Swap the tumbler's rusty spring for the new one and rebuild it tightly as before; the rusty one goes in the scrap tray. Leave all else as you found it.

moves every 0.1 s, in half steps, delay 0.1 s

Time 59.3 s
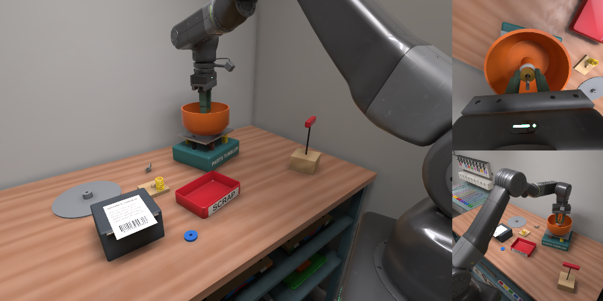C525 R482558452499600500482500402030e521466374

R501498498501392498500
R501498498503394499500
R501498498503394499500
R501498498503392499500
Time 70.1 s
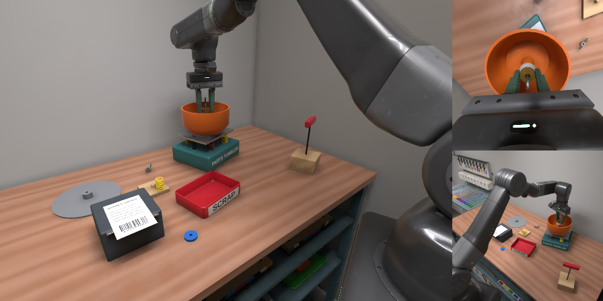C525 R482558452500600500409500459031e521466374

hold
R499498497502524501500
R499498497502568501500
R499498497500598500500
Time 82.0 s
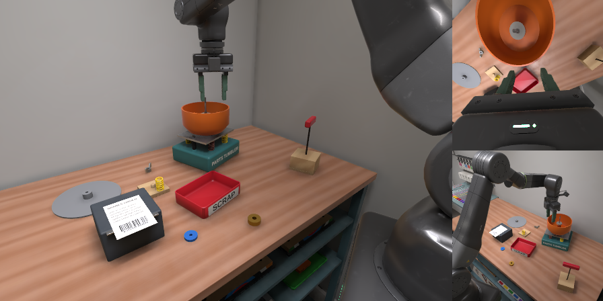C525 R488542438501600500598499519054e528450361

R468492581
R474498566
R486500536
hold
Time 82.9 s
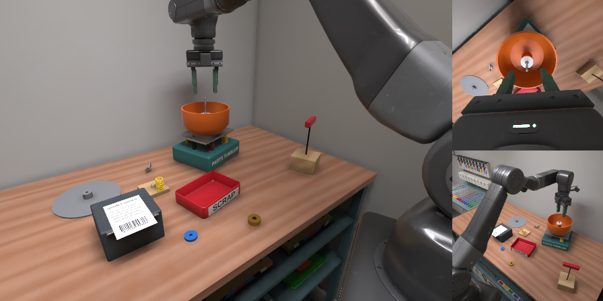C525 R482541452500600500598500519054e523462371

R499540497
R499560497
R499570497
R500564496
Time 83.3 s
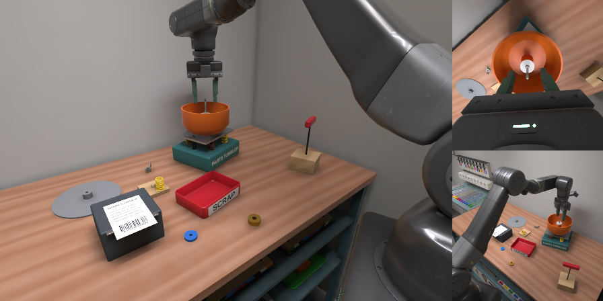C525 R482552452500600500598500519054e522464373

R500546496
R500524496
R499506497
hold
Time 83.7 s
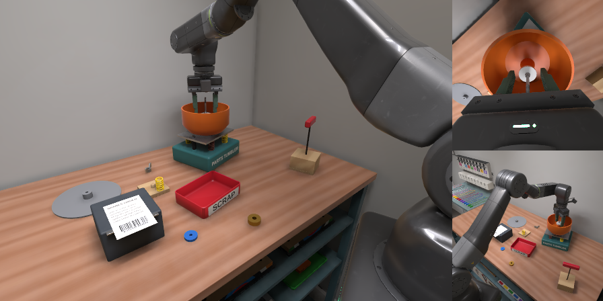C525 R482561452500600500598500519054e520468374

R501498498500500500460
R501498498500500500460
R501498498500500500460
R502496497500500500460
R502498497502500501490
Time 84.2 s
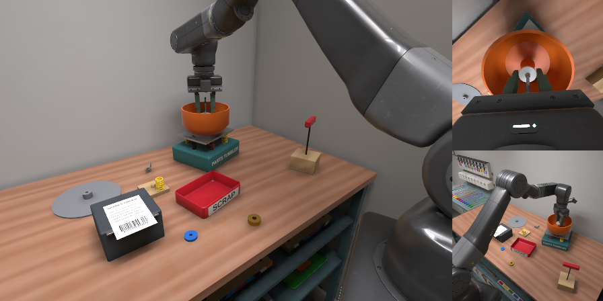C525 R482561452501600500598500519037e520468375

R499498497502500501490
R499498497500500500490
hold
hold
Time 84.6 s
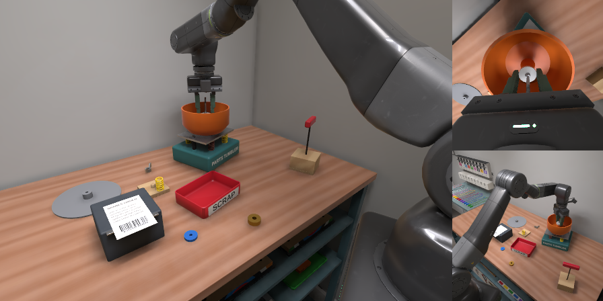C525 R482561452500600500598500519037e520468374

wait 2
R501470498
R501440498
R502418497
R502412492
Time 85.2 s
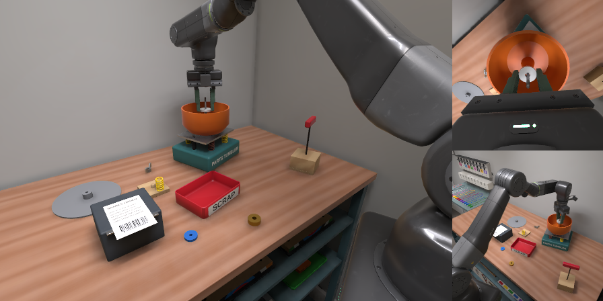C525 R482554452500600500598500519037e521465373

R503420479
R507440460
R513464429
R516484403
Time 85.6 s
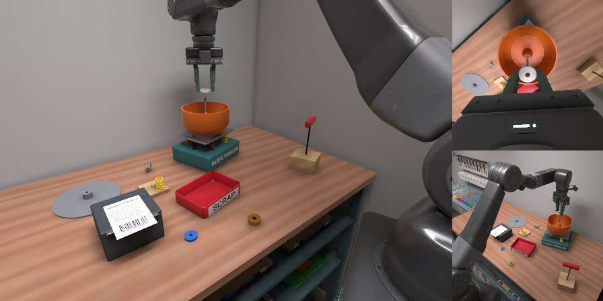C525 R483537446500600500598500518037e526454364

R519496394
R519504394
R519512394
R519516394
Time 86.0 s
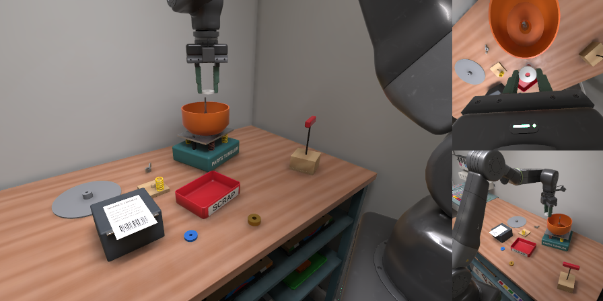C525 R487537423500600501598500519037e532440348

R520520396
R519524398
R519528398
R520534401
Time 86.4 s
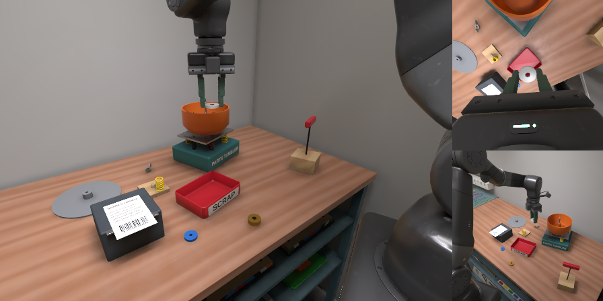C525 R491543400500600500598500519037e538433335

R519540403
R518544404
R519548407
R518554411
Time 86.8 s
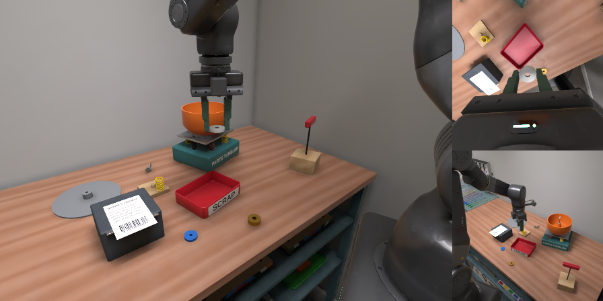C525 R495551381500600501598500519037e540430329

R515562417
R515568421
R514574427
R514582435
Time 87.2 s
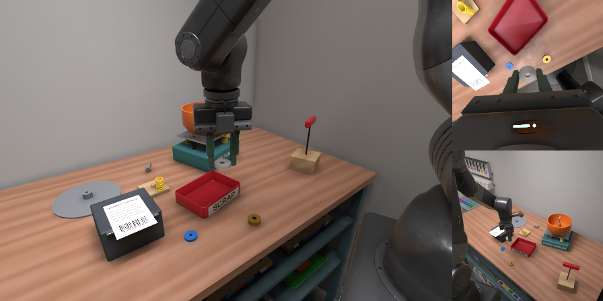C525 R499567361500600501598499519037e533432324

R513588445
R509592457
R506596469
R505594480
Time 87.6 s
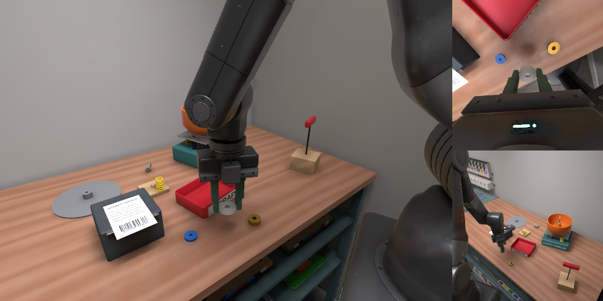C525 R501587349501600500598499519037e515442326

R503572490
R502546497
R502520501
R502504501
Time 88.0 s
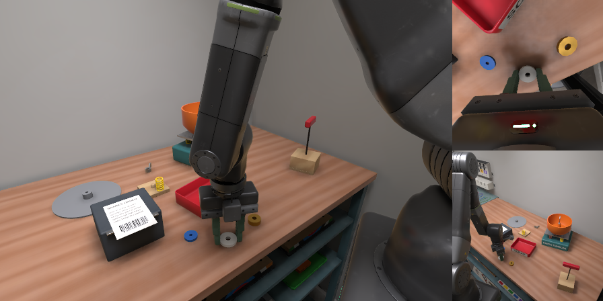C525 R501601348501600500598499519037e504452329

hold
hold
R501500498500500500518
hold
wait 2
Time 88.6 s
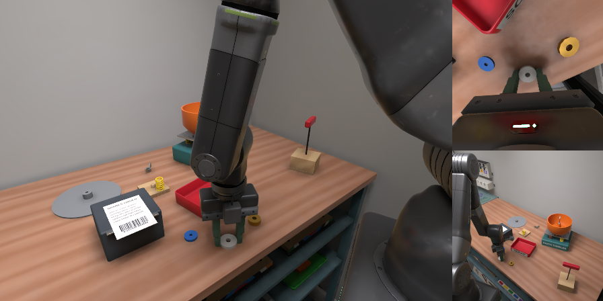C525 R501601348500600500598500518045e504452329

hold
R500500500
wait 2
R499472502
R500442509
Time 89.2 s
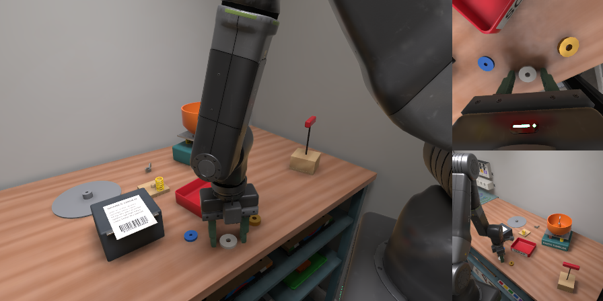C525 R501599348500600500598500519055e506450329

R498424529
R492420551
R490422566
R489428572
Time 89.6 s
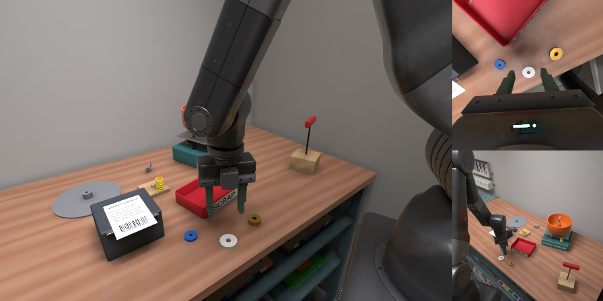C525 R499584356500600500598500519055e518441328

R487434575
R486436577
R487440580
R487444583
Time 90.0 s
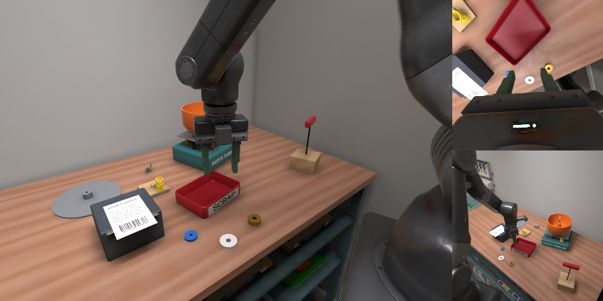C525 R496569373500600500598500519055e530435331

R485448586
R484448585
R485452586
R484454588
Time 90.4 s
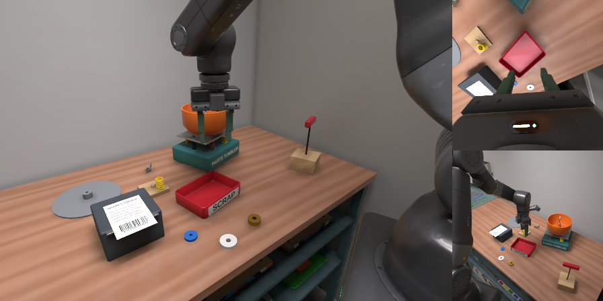C525 R492556395500600500598500519055e533436339

R483456590
R485460591
R485462591
R484464592
